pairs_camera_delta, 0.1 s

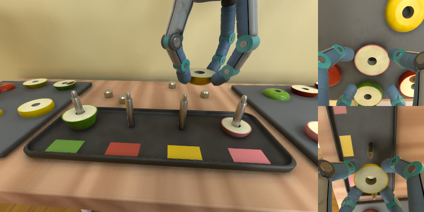R 53 -47 179, 0 87 49, 80 -30 52, 39, tips 0 -27 123, 26 0 124, 0 26 123, -26 0 123. L -378 -40 264, 0 86 51, 66 38 -65, 60, tips 0 37 123, 36 0 123, 0 -37 123, -37 0 124. Base. Head -2 30. Camera 153, 0 -87 -50

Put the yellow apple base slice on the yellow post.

R: position x=-7 y=+2 z=+2 grip=-15 thumb thumb_x=+0 thumb_y=+2 thumb_z=+0 index index_x=-5 index_y=+0 index_z=-2 middle middle_x=+0 middle_y=-4 middle_z=-1 ring ring_x=+5 ring_y=+0 ring_z=-1 | L: position x=+2 y=+10 z=+5 grip=+1 thumb thumb_x=+0 thumb_y=+0 thumb_z=+0 middle middle_x=+0 middle_y=-1 middle_z=+0 ring ring_x=+0 ring_y=+0 ring_z=+0 | base forward=+0 left=+0 turn_left=+0.0 | head pan=+0.1 tilt=-0.1
